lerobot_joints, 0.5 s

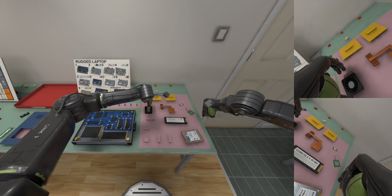R joints 91 79 -91 129 -120 68 -123, 431 -304 908, 0 0 -100, 100 -1 0, 0, tips 21 44 80, 17 47 124, 6 44 74, -10 40 67, -23 38 60. L joints 80 14 -89 85 45 -77 76, 565 -13 838, 0 0 -100, -100 1 0, 61, tips 15 -8 124, 24 -85 126, 6 -85 125, -10 -39 64, -22 -40 57. Torso joints 348. Base. Head 0 42. Camera 106 -2 1323, 74 0 -67, 0 -100 0
{"right_j1.pos": 90.9, "right_j2.pos": 78.8, "right_j3.pos": -91.0, "right_j4.pos": 128.7, "right_j5.pos": -120.2, "right_j6.pos": 67.7, "right_j7.pos": -123.2, "right_grip.pos": 0, "right_thumb_x.pos": 21.2, "right_thumb_y.pos": 44.1, "right_thumb_z.pos": 80.4, "right_index_x.pos": 17.4, "right_index_y.pos": 46.6, "right_index_z.pos": 124.1, "right_middle_x.pos": 6.2, "right_middle_y.pos": 43.8, "right_middle_z.pos": 74.3, "right_ring_x.pos": -10.2, "right_ring_y.pos": 40.4, "right_ring_z.pos": 66.5, "right_little_x.pos": -22.6, "right_little_y.pos": 38.3, "right_little_z.pos": 59.6, "left_j1.pos": 80.0, "left_j2.pos": 13.7, "left_j3.pos": -89.5, "left_j4.pos": 85.0, "left_j5.pos": 44.8, "left_j6.pos": -76.7, "left_j7.pos": 76.3, "left_grip.pos": 64, "left_thumb_x.pos": 15.1, "left_thumb_y.pos": -8.2, "left_thumb_z.pos": 124.3, "left_index_x.pos": 24.0, "left_index_y.pos": -84.7, "left_index_z.pos": 125.6, "left_middle_x.pos": 6.1, "left_middle_y.pos": -84.5, "left_middle_z.pos": 125.4, "left_ring_x.pos": -9.9, "left_ring_y.pos": -39.2, "left_ring_z.pos": 64.5, "left_little_x.pos": -21.5, "left_little_y.pos": -39.7, "left_little_z.pos": 57.2, "t1.pos": 347.6, "forward.pos": 0.0, "left.pos": 0.0, "turn_left.pos": 0.0, "pan.pos": 0.0, "tilt.pos": 42.1}

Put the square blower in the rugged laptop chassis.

{"right_j1.pos": 90.9, "right_j2.pos": 78.8, "right_j3.pos": -91.0, "right_j4.pos": 128.7, "right_j5.pos": -120.2, "right_j6.pos": 67.7, "right_j7.pos": -123.2, "right_grip.pos": 0, "right_thumb_x.pos": 21.6, "right_thumb_y.pos": 44.0, "right_thumb_z.pos": 80.2, "right_index_x.pos": 17.0, "right_index_y.pos": 47.3, "right_index_z.pos": 124.3, "right_middle_x.pos": 6.1, "right_middle_y.pos": 43.8, "right_middle_z.pos": 74.2, "right_ring_x.pos": -10.2, "right_ring_y.pos": 40.4, "right_ring_z.pos": 66.4, "right_little_x.pos": -22.5, "right_little_y.pos": 38.3, "right_little_z.pos": 59.6, "left_j1.pos": 76.7, "left_j2.pos": 12.6, "left_j3.pos": -90.7, "left_j4.pos": 82.6, "left_j5.pos": 41.4, "left_j6.pos": -75.9, "left_j7.pos": 79.4, "left_grip.pos": 67, "left_thumb_x.pos": 15.2, "left_thumb_y.pos": -7.4, "left_thumb_z.pos": 124.5, "left_index_x.pos": 23.7, "left_index_y.pos": -86.7, "left_index_z.pos": 125.2, "left_middle_x.pos": 6.1, "left_middle_y.pos": -86.2, "left_middle_z.pos": 125.2, "left_ring_x.pos": -9.8, "left_ring_y.pos": -40.3, "left_ring_z.pos": 65.8, "left_little_x.pos": -21.4, "left_little_y.pos": -39.6, "left_little_z.pos": 58.6, "t1.pos": 347.6, "forward.pos": 0.0, "left.pos": -0.1, "turn_left.pos": 0.0, "pan.pos": 0.0, "tilt.pos": 42.1}
